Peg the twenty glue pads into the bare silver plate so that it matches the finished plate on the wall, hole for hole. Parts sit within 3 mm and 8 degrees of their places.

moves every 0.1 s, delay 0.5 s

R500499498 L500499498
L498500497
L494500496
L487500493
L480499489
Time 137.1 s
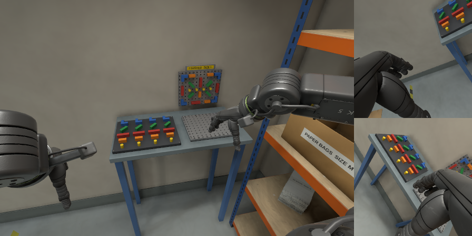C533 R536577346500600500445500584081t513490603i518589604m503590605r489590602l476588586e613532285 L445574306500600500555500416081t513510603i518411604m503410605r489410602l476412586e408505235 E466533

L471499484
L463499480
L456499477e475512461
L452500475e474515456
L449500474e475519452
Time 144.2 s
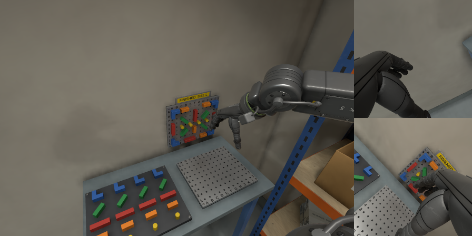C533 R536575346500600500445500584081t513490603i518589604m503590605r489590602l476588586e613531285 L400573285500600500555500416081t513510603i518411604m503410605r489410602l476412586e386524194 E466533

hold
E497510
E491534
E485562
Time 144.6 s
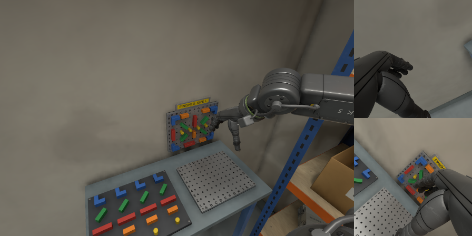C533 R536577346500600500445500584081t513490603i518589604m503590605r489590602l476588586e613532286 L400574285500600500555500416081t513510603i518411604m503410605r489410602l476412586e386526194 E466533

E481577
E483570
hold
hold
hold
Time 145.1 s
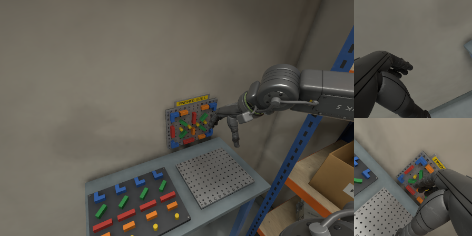C535 R535577346500600500444500583081t513490603i518589604m503590605r489590602l476588586e612532287 L400574284500600500556500417081t513510603i518411604m503410605r489410602l476412586e387525193 E466535

hold
hold
hold
hold
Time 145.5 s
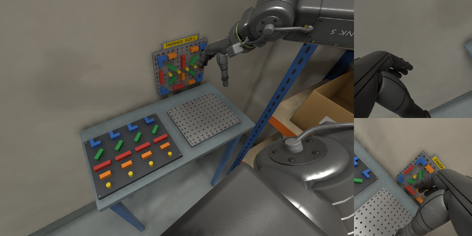C552 R527571352500600500439500579081t513490603i518589604m503590605r489590602l476588586e608526298 L396568280500600500561500421081t513510603i518411604m503410605r489410602l476412586e389520188 E462551

hold
Rr500496501
Ri501500500m501500500r500476499l501487505
Ri502500500r501449481l504461502
Rm502500500r502449459l506446482
Rr503469455l505458462
Rl503482463
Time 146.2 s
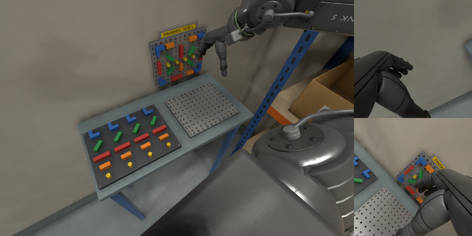C553 R526571352500600500438500579081t513490603i518589604m503590605r489590602l476588586e608526299 L396568280500600500562500421081t513510603i518411604m503410605r489410602l476412586e390519188 E462553

Rr500500489
Rl500501495
R500499498r500500499l500500498
R497500497497502503500
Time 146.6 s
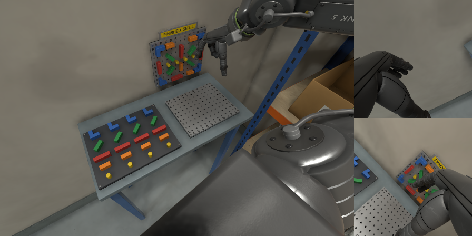C553 R526571352500600500438500579081t513490603i519589604m504590605r490542586l479551588e608526299 L396568280500600500562500421081t513510603i518411604m503410605r489410602l476412586e390519188 E462553

R491501494492505509500
R482503490484509516500
R473502485475515525500
R464500482465521532500
R456494481454527538500
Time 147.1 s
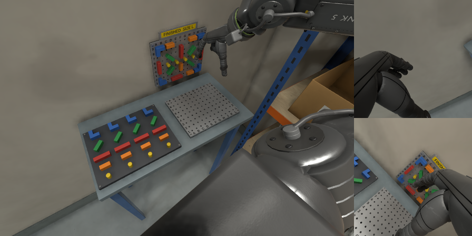C553 R526571352500600500438500579081t513489603i520589604m505590605r492534556l482533552e608526299 L396568280500600500562500421081t513510603i518411604m503410605r489410602l476412586e390519188 E462553

R450487482443532542500
R447479487431536545500e493527524
R447472496420540545500e491530526
R449468508408542543500e488533529
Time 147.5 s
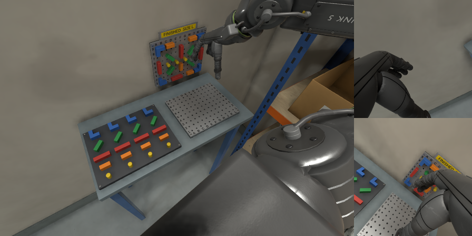C553 R521572349485598486445503583081t513489603i520589604m505590605r492534556l482533551e607528301 L396568280500600500562500421081t513510603i518411604m503410605r489410602l476412586e390519188 E462553

R454470522397542539500e484533531
R459478535387541535500e480533532
R463493545379538531500
R466511549373535527500
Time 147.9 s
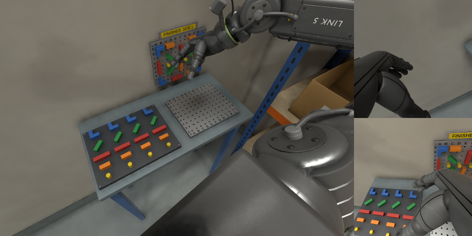C553 R504568342437560452466534588081t513489603i520589604m505590605r492534556l482533551e606534306 L396568280500600500562500421081t513510603i518411604m503410605r489410602l476412586e390519188 E462553

R467531547370532523500
R467550540370529518500
R467564527372527515500
R467573512376526511500
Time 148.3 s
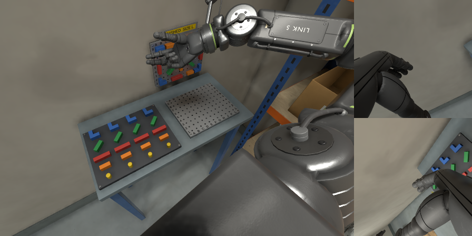C553 R487555348407473474466590529081t513489603i520589604m505590605r492534556l482533551e602545316 L396568280500600500562500421081t513510603i518411604m503410605r489410602l476412586e390519188 E462553

R470579499384528506500e462513525
R478583492400531496500
R491584487421531484500
R504579483439527474500
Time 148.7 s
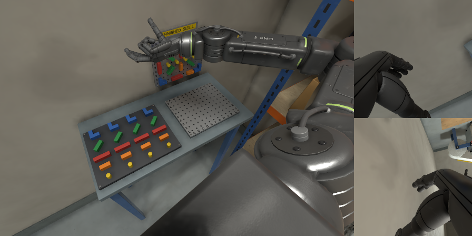C553 R477562367424475560436542436081t513489603i520589604m505590605r492534556l482533551e593555326 L396568280500600500562500421081t513510603i518411604m503410605r489410602l476412586e390519188 E462553

R514570478453522470500e476496513
R519557475463517471500e478494511
R519544476471513474500e482494509
R517531479478509479500e486494507
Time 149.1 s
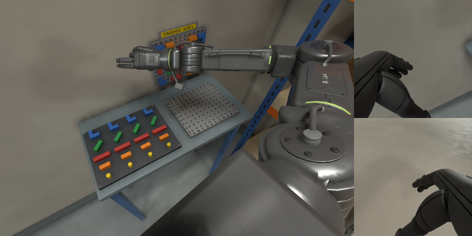C553 R467589370444559558417456465081t513489603i520589604m505590605r492534556l482533551e582560334 L396568279500600500562500421081t513510603i518411604m503410605r489410602l476412586e390519187 E462553

R513519484485506485500e490495505
R508510490492503491500
hold
hold
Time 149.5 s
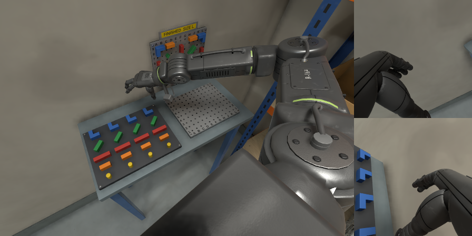C553 R470612365475594524405471511081t513489603i520589604m505590605r492534556l482533551e574559338 L396568279500600500562500421081t513510603i518411604m503410605r489410602l476412586e390519187 E462553

hold
hold
hold
hold
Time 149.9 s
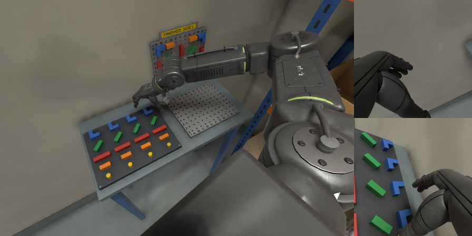C553 R476623357499600501403499525081t513489603i520589604m505590605r492534556l482533551e570558340 L396568279500600500562500421081t513510603i518411604m503410605r489410602l476412586e390519187 E462553

R501498498
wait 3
Ri500499500
R501502499t500506501i500491501m500494500
R502504499t500511501i500486501m500488500
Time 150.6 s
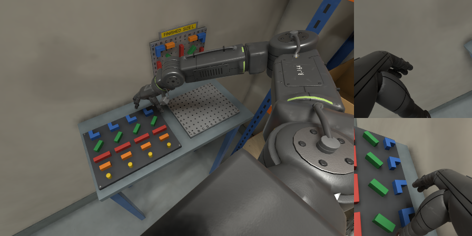C553 R477623357500600500403500525081t513489603i520589604m505590605r492534556l482533551e570558340 L396568279500600500562500421081t513510603i518411604m503410605r489410602l476412586e390519187 E462553

R502506499t500511501i500486501m500488500
R503507499t500513500i500488500m500488500
R503507498t500512500i500489500m500488500
R503508498t500513500i500489500m500488500
R503509498t500512500i500495500m500488500
R503511498t500504500i500495500m500495500
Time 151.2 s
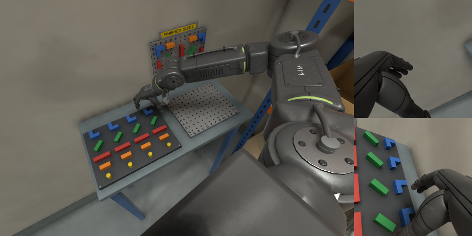C553 R477624357500600500403500525075t513495604i520581605m505584605r492534556l482533551e570558340 L396568279500600500562500421081t513510603i518411604m503410605r489410602l476412586e390519187 E462553

R503513498t500503500i500497500m500495500
R503514499t500503500
R503514499t500509499i500495499m500494499r500500499l501500499
R502514499t500501500i500499500m500499500r500500499
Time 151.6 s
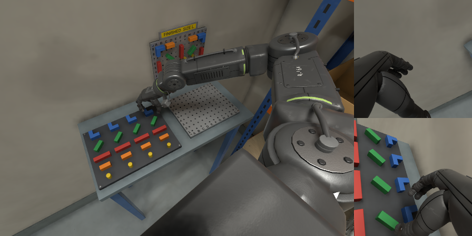C553 R477626357500600500403500525049t513507605i520568605m505571605r492534556l482533551e570559340 L396568279500600500562500421081t513510603i518411604m503410605r489410602l476412586e390519187 E462553

R502512498t500501500r500500499
R502509499t500498500r500500501
R502507498r500500501
R502507499
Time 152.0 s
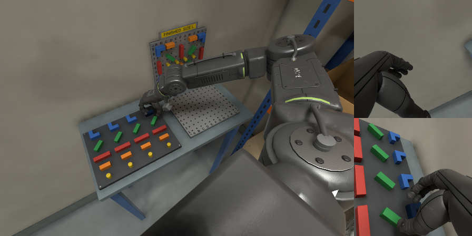C553 R478630356500600500403500525034t513515605i520561606m505562605r492534556l482533551e570560340 L396568279500600500562500421081t513510603i518411604m503410605r489410602l476412586e390519187 E462553

R501507499
R501507499
hold
hold
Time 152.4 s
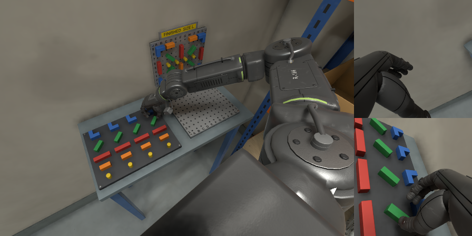C553 R479634356500600500403500525029t513518604i520560605m505560605r492534555l482533550e570562340 L396568279500600500562500421081t513510603i518411604m503410605r489410602l476412586e390519187 E462553

hold
hold
R501506499t500502500i500497500m500497500
R501512499500501500500t500504500i500494500m500495500
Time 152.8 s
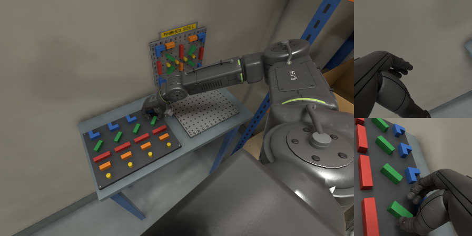C553 R479637356500600500403500525030t513518604i520560606m505561605r492534556l482533550e569563340 L396568279500600500562500421081t513510603i518411604m503410605r489410602l476412586e390519187 E462553

R501515499t500504500m500495500
R501513499t500504500i500494500m500495500
R501508499t500503500i500494500m500495500
Rt500503500i500494500m500495500
Rt500503501i500499500m500495500
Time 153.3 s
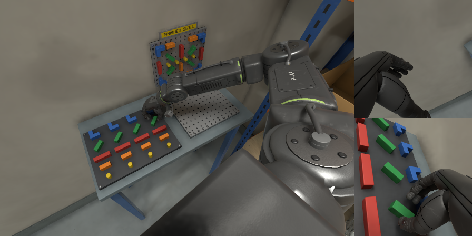C553 R479638356500600500403500525029t513518604i520560606m505560605r492534556l482533550e569563340 L396568279500600500562500421081t513510603i518411604m503410605r489410602l476412586e390519187 E462553

Rt500504500m500499499
Rt500504500i500500499m500500499
Rt500506500
Rt500503499i500496499m500497499
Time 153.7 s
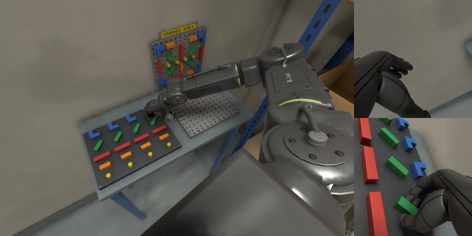C553 R479642356500600500403500526019t513522604i520553606m505555605r492534556l482533550e568565340 L396568279500600500562500421081t513510603i518411604m503410605r489410602l476412586e390519187 E462553

Rt500509497i499493498m500494498r500500498l500500499
R500498499t501515494i498489497m499490497l500500498
R500495499t501517493m499491496r500500497
R501491499l501500498
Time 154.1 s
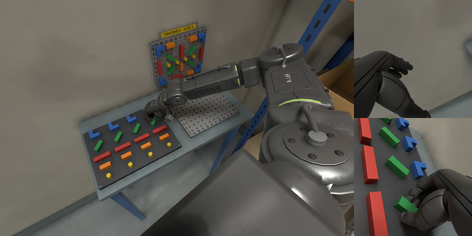C553 R479643356500600500403500526013t513526605i520552606m505552605r492534556l482533550e568565340 L396568279500600500562500421081t513510603i518411604m503410605r489410602l476412586e390519187 E462553

R502486499t502517494m500491496r500500498l501500498
R504482500501503500500r500500498
R507479502500508500500r500500498l500500498
R515478504500514500500
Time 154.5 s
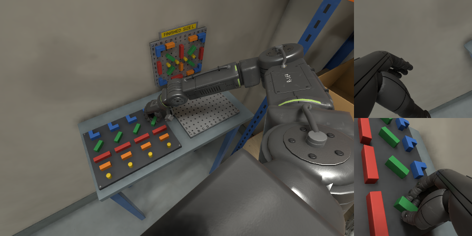C553 R479643356500600500403500526011t513528604i520551605m506551605r492534554l482533549e568565340 L396568279500600500562500421081t513510603i518411604m503410605r489410602l476412586e390519187 E461553

R524478507500520500500m499492497r500500498l500500498
R533481510500523500500
R538485511500525500500
R541490512500525500500r500501498l500501499
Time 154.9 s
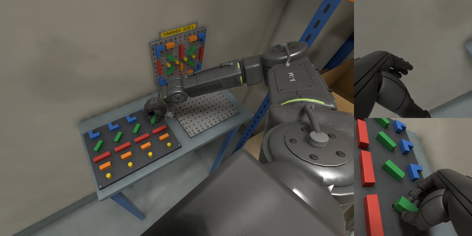C553 R480638356500600500404500528010t513528604i520550606m506550605r492533552l483533547e569564340 L396568279500600500562500421081t513510603i518411604m503410605r489410602l476412586e390519187 E462553

R541494513500526500500
R541498513500526500500
R541499513500526500500
R541499513500525500500
